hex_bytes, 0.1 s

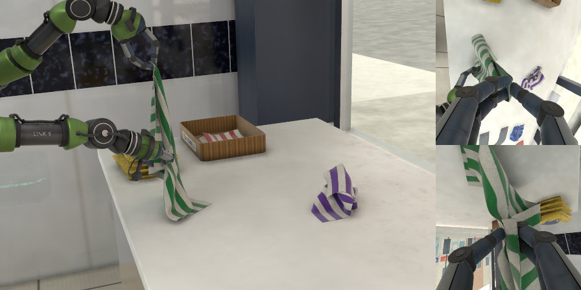R -180 487 1410, 25 57 78, -95 0 31, 0, tips 0 -12 146, 12 2 148, -12 4 146. L -194 232 1478, 41 90 13, 84 -43 33, 0, tips 0 7 146, 12 -4 145, -12 -5 148. Base. Camera 644, -2 30 95, 100 5 0

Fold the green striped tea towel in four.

7F57ED77181A8377AAFFF80080080080080080080080080082C7E27FC800800800FFF800800800800800800800800800800800800
